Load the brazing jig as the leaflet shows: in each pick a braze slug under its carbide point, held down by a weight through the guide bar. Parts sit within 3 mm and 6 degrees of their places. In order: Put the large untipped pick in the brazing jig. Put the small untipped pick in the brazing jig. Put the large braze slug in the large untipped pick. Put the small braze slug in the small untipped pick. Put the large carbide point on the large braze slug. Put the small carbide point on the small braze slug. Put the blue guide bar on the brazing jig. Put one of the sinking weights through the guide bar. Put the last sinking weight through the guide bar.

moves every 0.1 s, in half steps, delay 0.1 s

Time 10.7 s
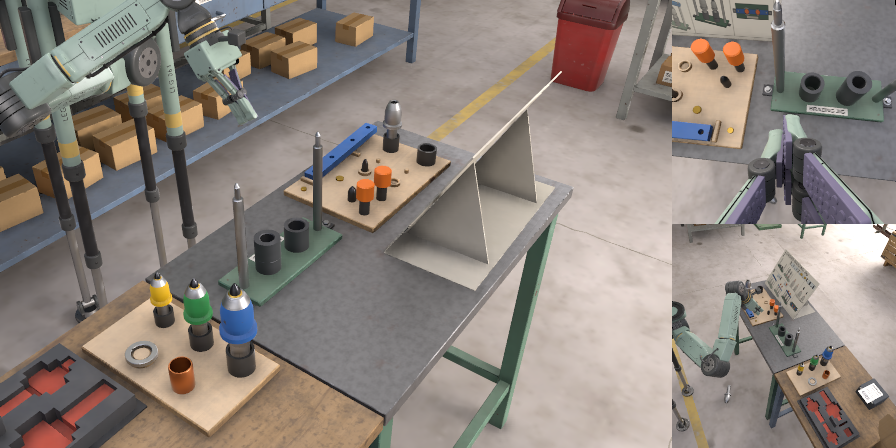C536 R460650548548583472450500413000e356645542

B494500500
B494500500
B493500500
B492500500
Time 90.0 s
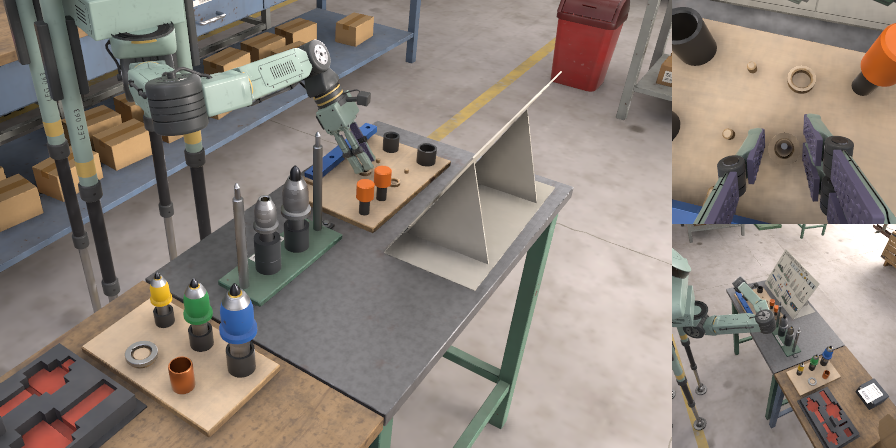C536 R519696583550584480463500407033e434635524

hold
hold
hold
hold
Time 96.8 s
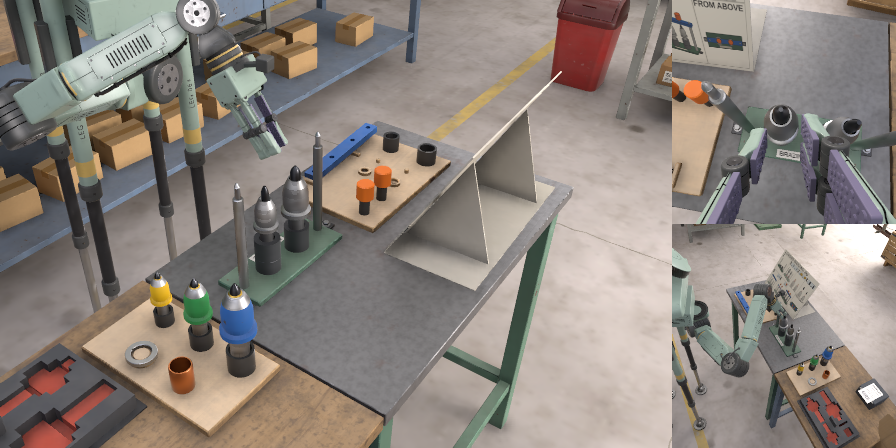C536 R475651523549584477459500409033e365641523

R524504582502462500500
R525506578502462500500
R526510576500462500500
R528514577500460500500e544522482
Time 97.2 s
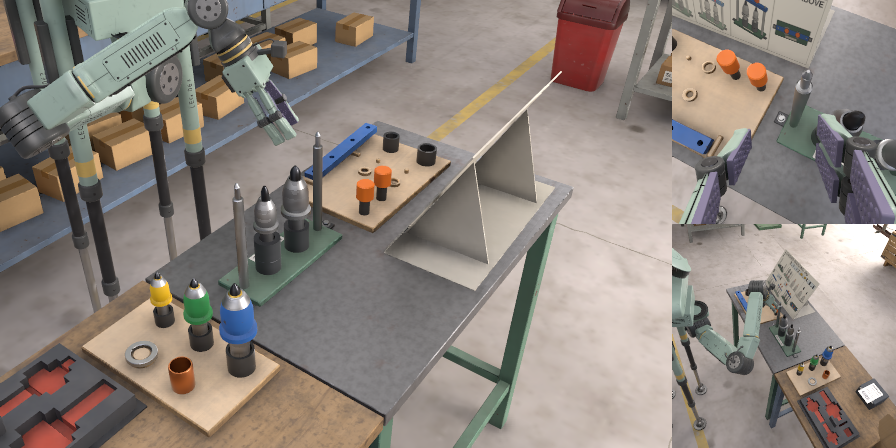C536 R480652540553584493486500401056e371644521

R528518577502460500500
R528522573502462500500
R530526573500462500500
R531530571500460500500
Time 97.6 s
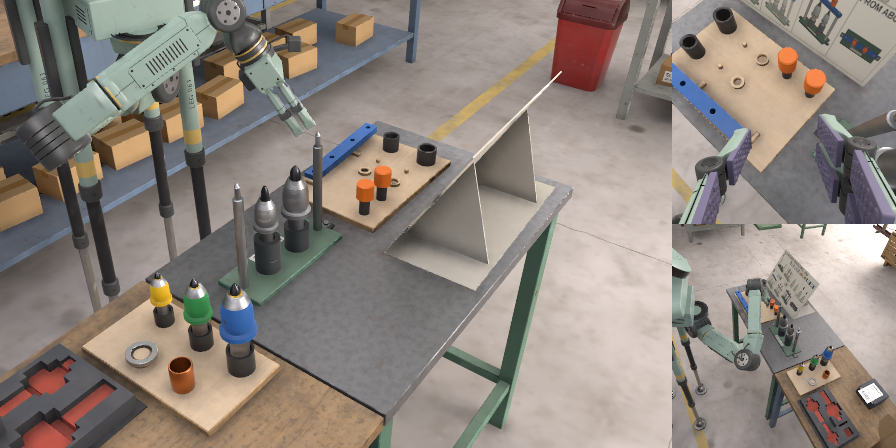C536 R485656556553585508514500401056e381648517

R533534570500460500500
R533536568500462500500
R533536568500462500500
R532538563500462500500
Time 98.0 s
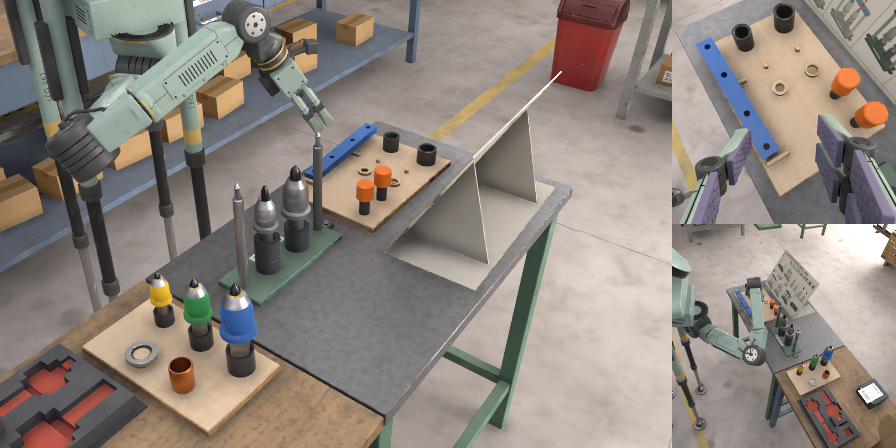C536 R492663571548585522542500409056e393652515

R533540562500462500500
R533542562500462500500
R529542561500462500500
R526546556500464500500e560538506
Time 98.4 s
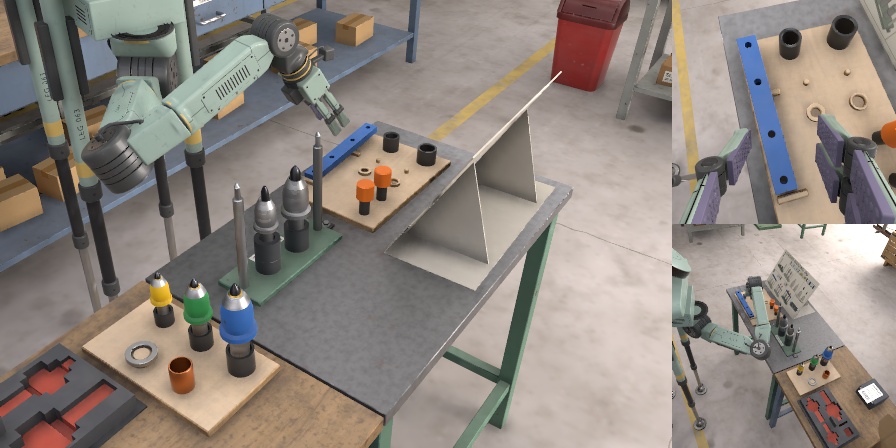C536 R499672585540585535566500425056e407657515

R521546547500466500500
R514542533500474500500
R507530518500484500500
R503516507500492500500
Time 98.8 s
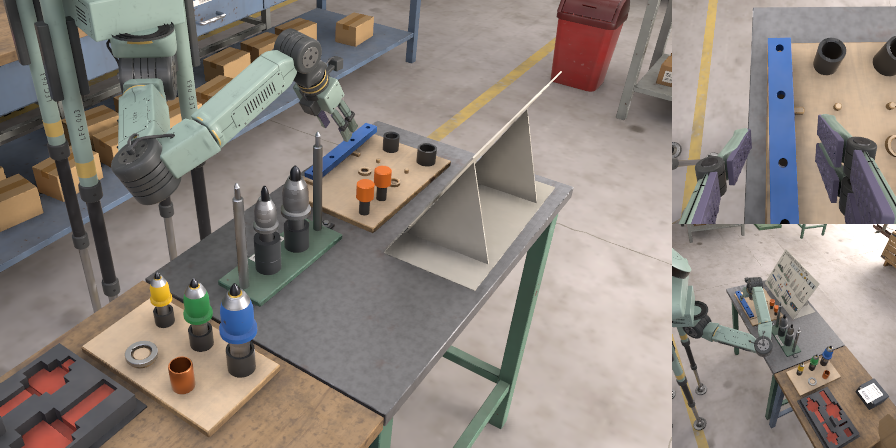C536 R503681594531585542581500441056e418664516

hold
hold
hold
R503516505
R508534512
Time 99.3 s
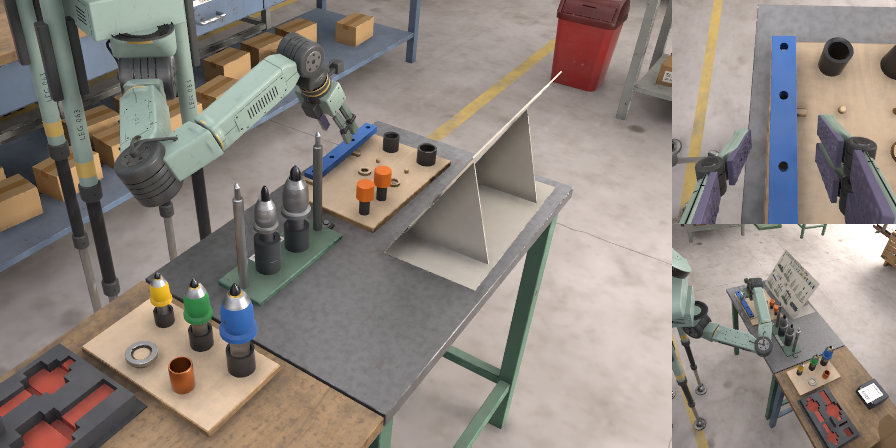C536 R503682594530585543582500443056e419665516

R511552516
R511558516
R508552512
R505540507
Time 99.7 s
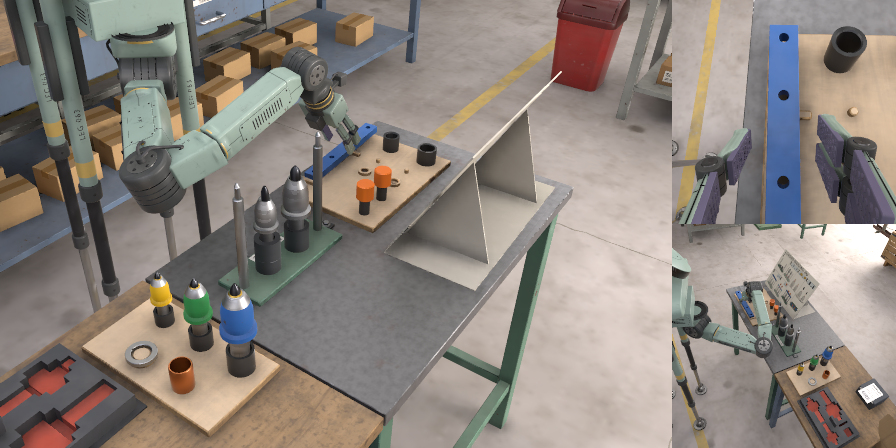C536 R505692597530585543582500443056e421670517

R502520502
R500506500
R500500500
R500500500500500500460
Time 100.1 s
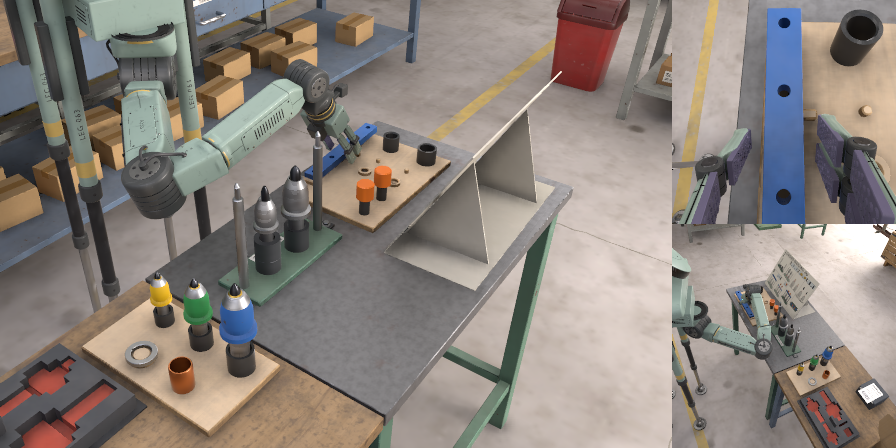C536 R506697598530585543582500443056e420672518

R500500500500498500460
R500500500500500500460
hold
hold
hold
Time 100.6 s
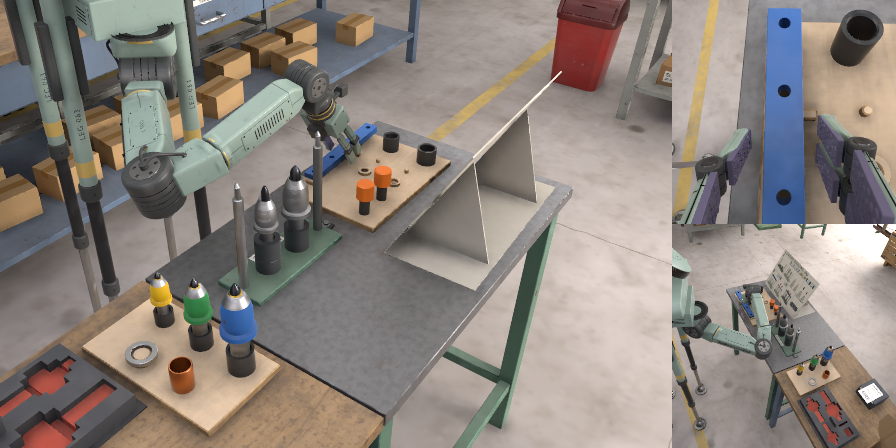C536 R506697598530585543582500443056e420672518

R500500500500500500460
R500500500500500500460
R500500500500500500464
hold
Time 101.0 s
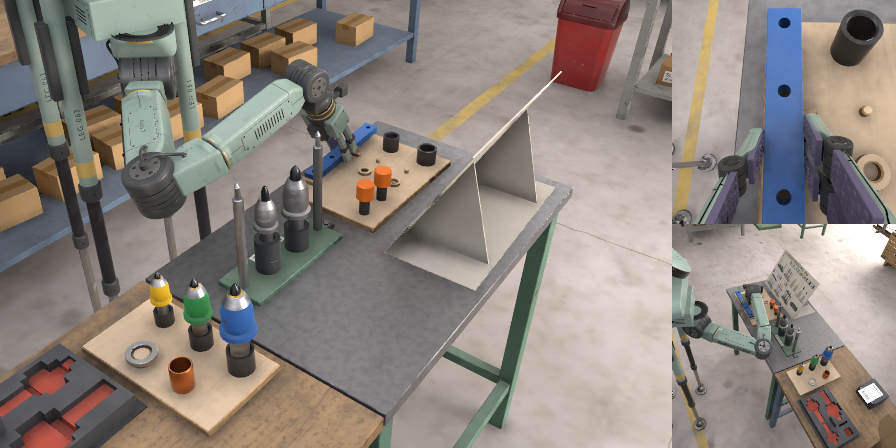C536 R506697598530585543582500443032e420672518

hold
hold
hold
hold
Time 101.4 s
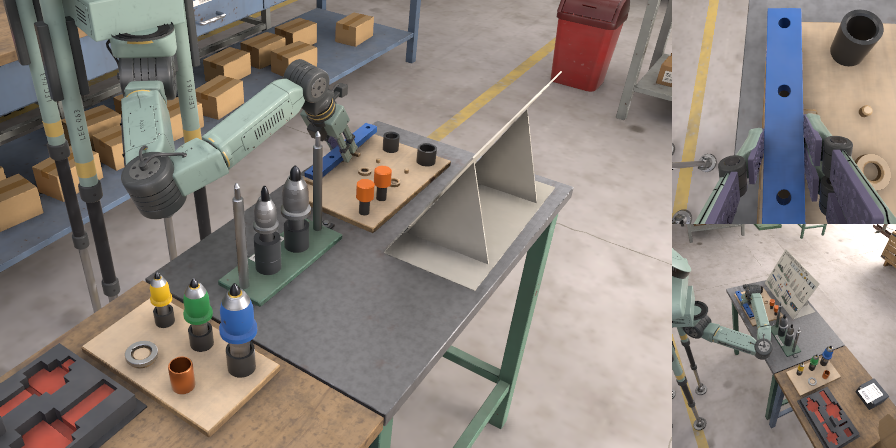C536 R506697598530585543582500443032e420672518

R500488500
R500474498
R496468487
R489466473
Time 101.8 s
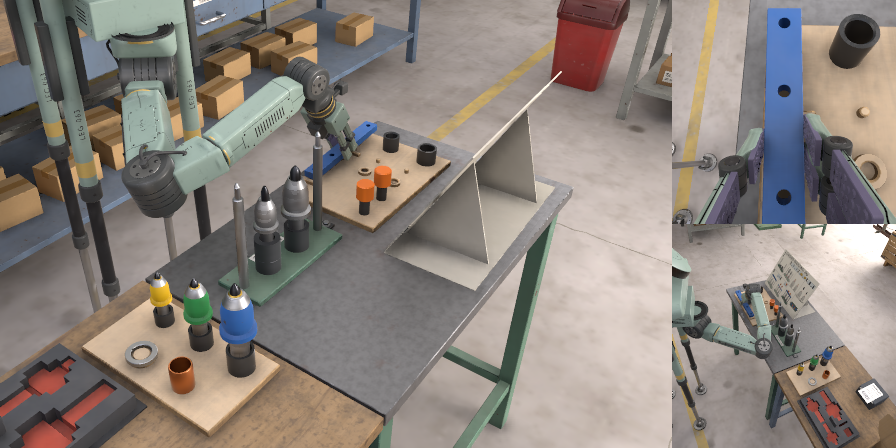C536 R506695598530585543582500443032e421671517

R481456451
R474444436500500500500
R470436427498500502500
R466432424e456478493
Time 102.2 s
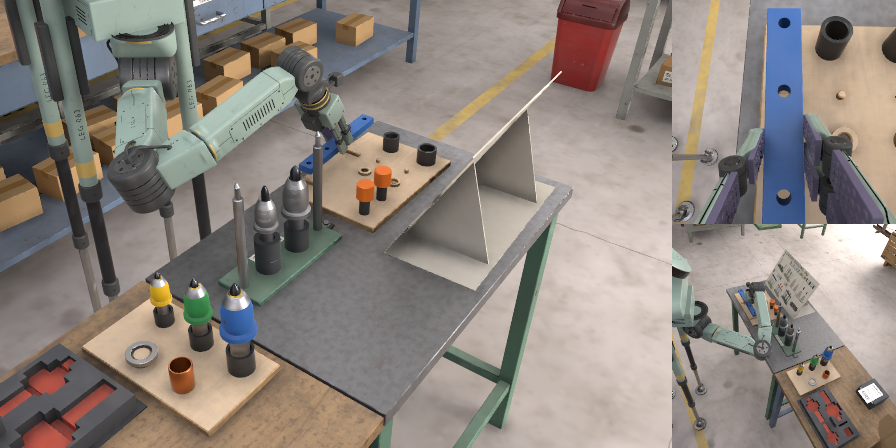C536 R502686589530585543582500443032e414668516

R466430424
R466430424500500502500
R464428426
R464426426498500502500
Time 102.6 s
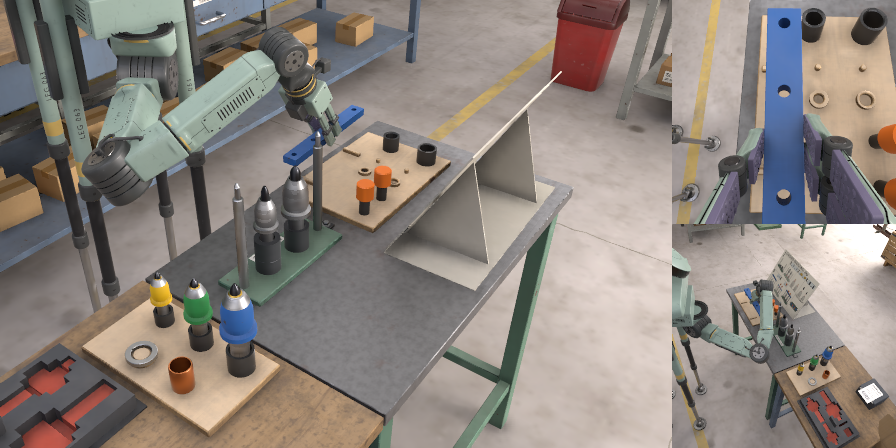C536 R495672573529586542582500443032e405663515

R463428428
R464428426498502502500
R464430424498502502500e460442504
R465434422e449420510
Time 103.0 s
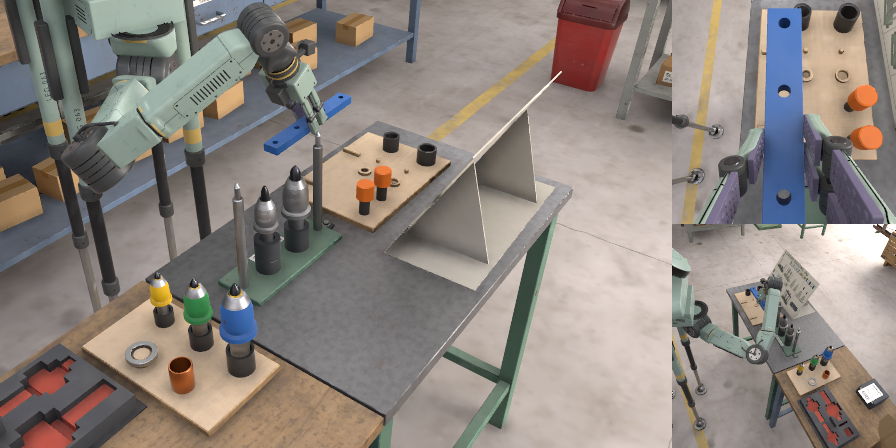C536 R488656557529587541582500442032e398655514

R466438414498500502500e448420514
R469448408e453422519
R475464401498502502500e459424522
R479476398498502502500e480450517
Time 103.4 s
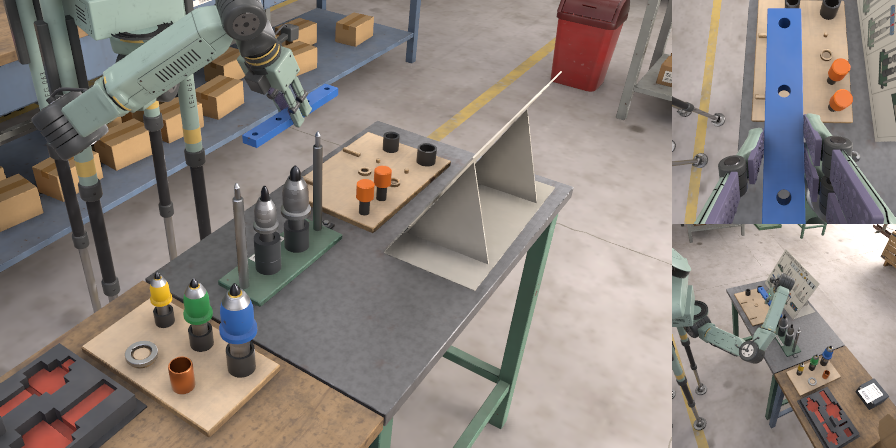C536 R481644539527587540582501443032e388639517

R484488395e498466510
R490500396498502502500e507470507
R495506413496502501500e511480504
R497508432
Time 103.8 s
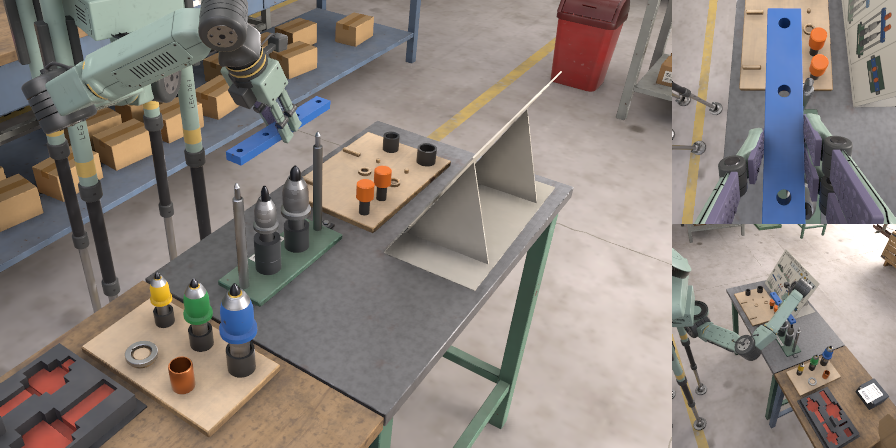C536 R477641517527588539581501442032e386631520

R500512461
R501514484
hold
R500502500
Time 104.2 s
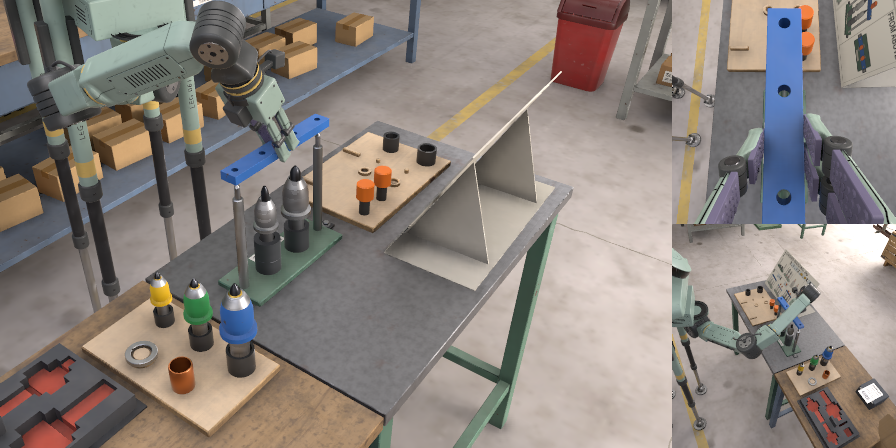C536 R477644507527589538581500441032e388631519

hold
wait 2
R500500500
R500504500
R500508500
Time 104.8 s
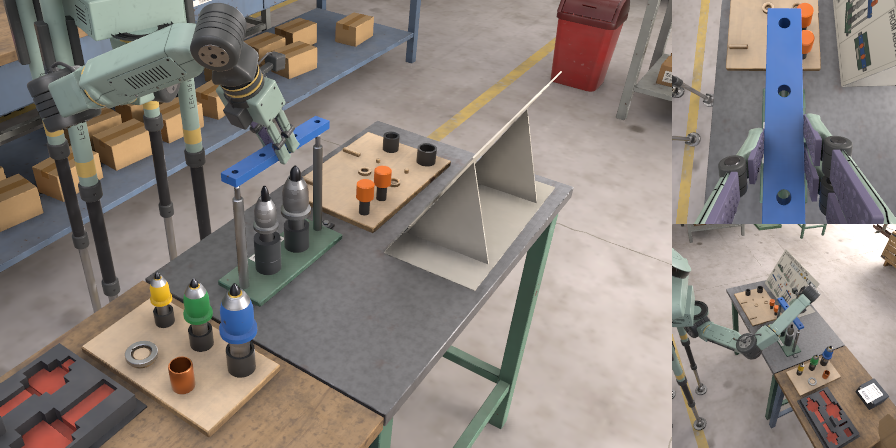C536 R477644507527589538581500441032e388631519

R500510500
R500510500
R498508502
R498508502
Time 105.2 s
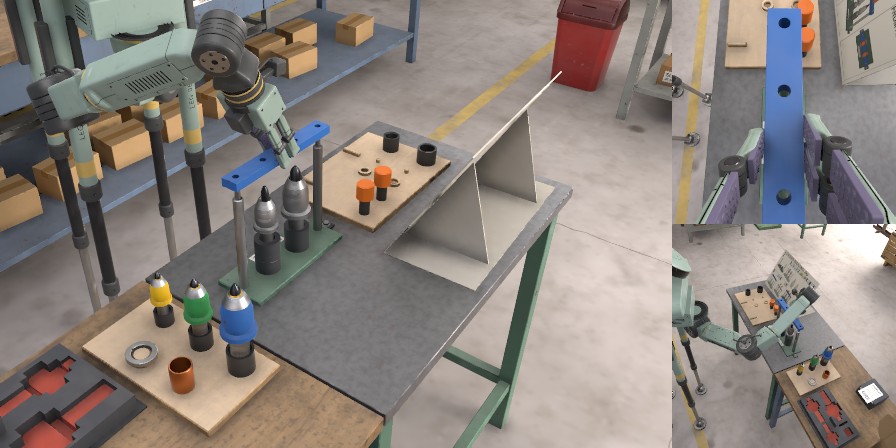C536 R477647507527589538581500441032e387632519

R500510500
R500512500
R498510500
R498508500
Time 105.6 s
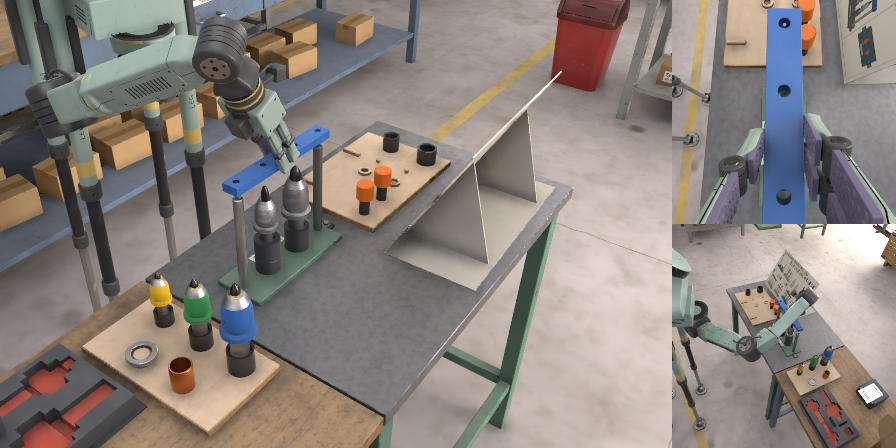C536 R477649507527589538581500441032e387634519

R498510500
R498510500
R498510500
R500508500
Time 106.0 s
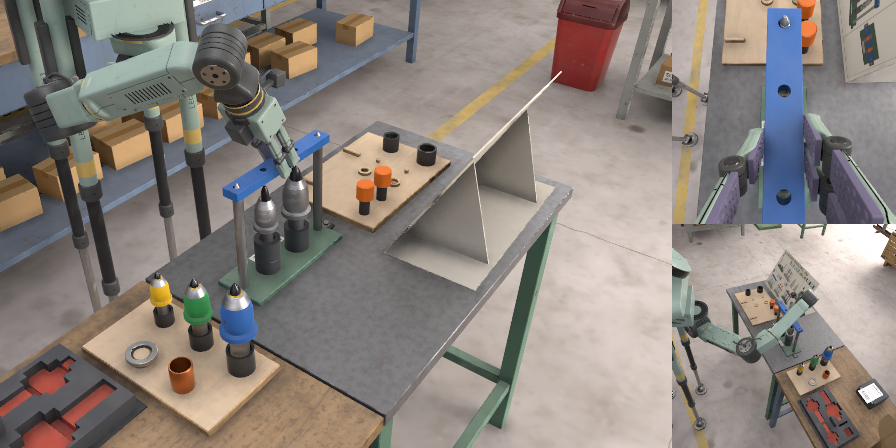C536 R477651507527589538581500441032e386635518

R500506500
hold
hold
R500498500
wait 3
R500500500500500500514
hold
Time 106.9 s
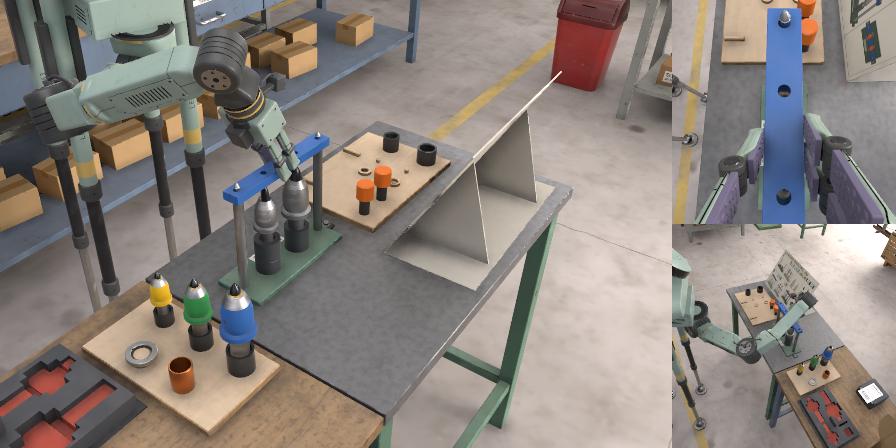C536 R477653507527589538581500441032e386636518

hold
hold
hold
hold
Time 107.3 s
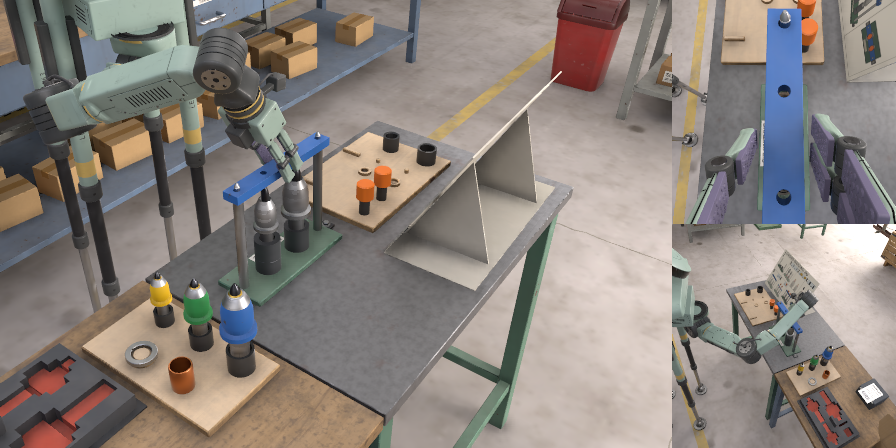C536 R477653507527589538581500441046e386636518

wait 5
R500500498
hold
hold
R498486498
R496472497
R500470502500504500500
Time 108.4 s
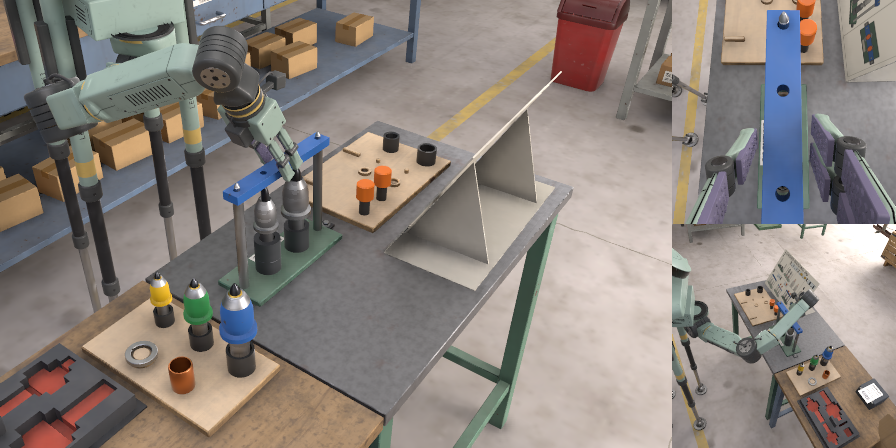C536 R477651507527588538581500441046e386636518

R508478510500508500500
R522478523500516500500
R535474538502526498500
R545474550502532498500
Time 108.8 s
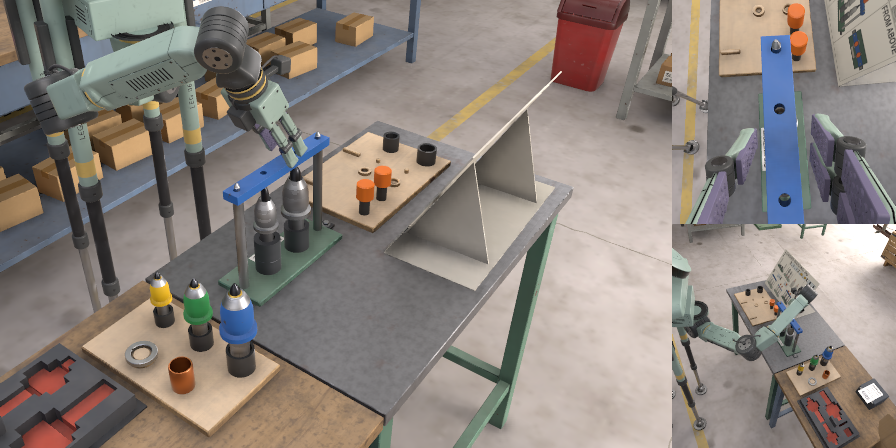C536 R480645510530589535576500435046e387632519

R550478555502536498500
R553482560501538496500
R553488560501538496504
R553496561503538496500
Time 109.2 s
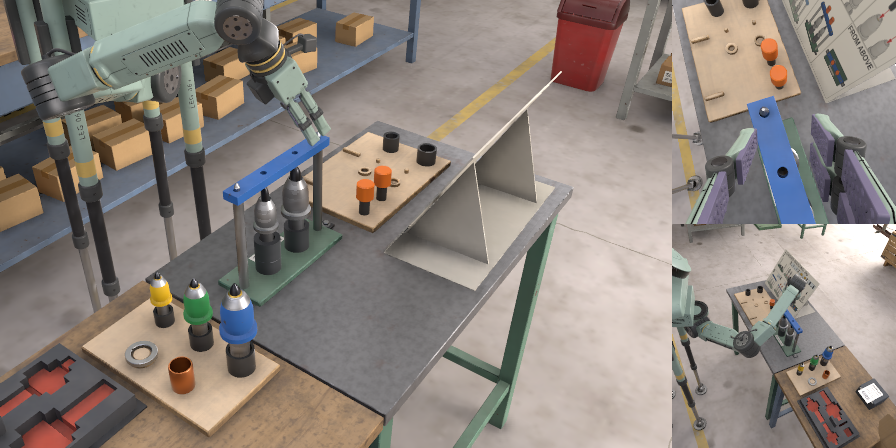C536 R490641522540588527556500417046e386626521

R553504561503538496500e509486504
R551512561501536496500e517500497
R550518559501536496500e524504494
R548526558501538496500e525502495
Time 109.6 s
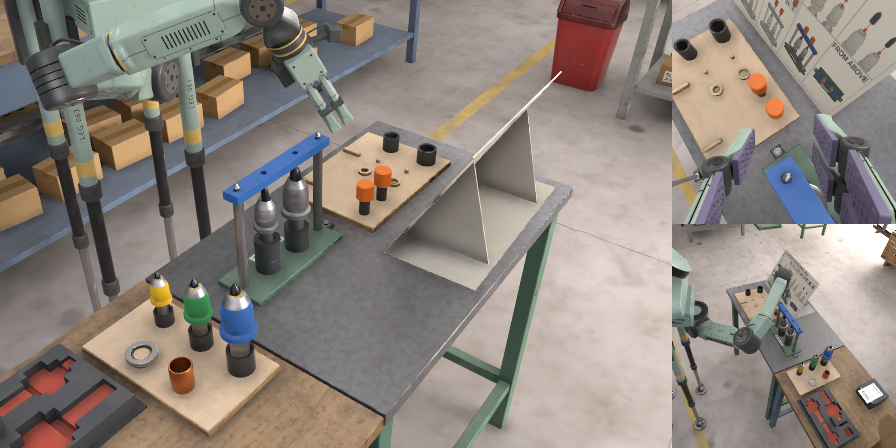C536 R501643535547587515531500405050e388623522

R546534558501538496500e532508492
R540542553501536496500e539516489
R537548550501536496500e540510494
R535554548501538496500e546510495
